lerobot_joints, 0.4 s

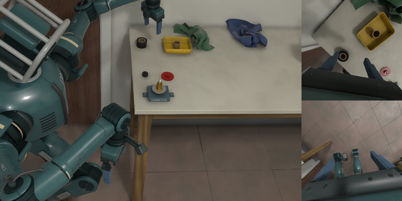R joints 120 40 -93 107 -63 98 -111, 391 -143 208, 0 0 -100, 0 -100 0, 110. L joints 102 104 -82 77 79 -103 29, 249 709 114, 5 11 -99, 85 -53 -2, 76. Torso joints 243. Base. Camera 639 -820 1205, -16 69 -71, 95 30 8
{"right_j1.pos": 120.2, "right_j2.pos": 39.8, "right_j3.pos": -93.3, "right_j4.pos": 107.2, "right_j5.pos": -63.0, "right_j6.pos": 98.3, "right_j7.pos": -111.2, "right_grip.pos": 100, "left_j1.pos": 101.7, "left_j2.pos": 103.8, "left_j3.pos": -82.0, "left_j4.pos": 77.2, "left_j5.pos": 78.5, "left_j6.pos": -102.8, "left_j7.pos": 28.6, "left_grip.pos": 70, "t1.pos": 243.2, "forward.pos": 0.0, "left.pos": 0.0, "turn_left.pos": 0.0}

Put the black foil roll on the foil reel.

{"right_j1.pos": 120.2, "right_j2.pos": 39.8, "right_j3.pos": -93.3, "right_j4.pos": 107.2, "right_j5.pos": -63.0, "right_j6.pos": 98.3, "right_j7.pos": -111.3, "right_grip.pos": 100, "left_j1.pos": 101.1, "left_j2.pos": 109.3, "left_j3.pos": -85.6, "left_j4.pos": 79.4, "left_j5.pos": 83.1, "left_j6.pos": -104.5, "left_j7.pos": 26.7, "left_grip.pos": 70, "t1.pos": 242.8, "forward.pos": -0.2, "left.pos": 0.0, "turn_left.pos": 0.0}
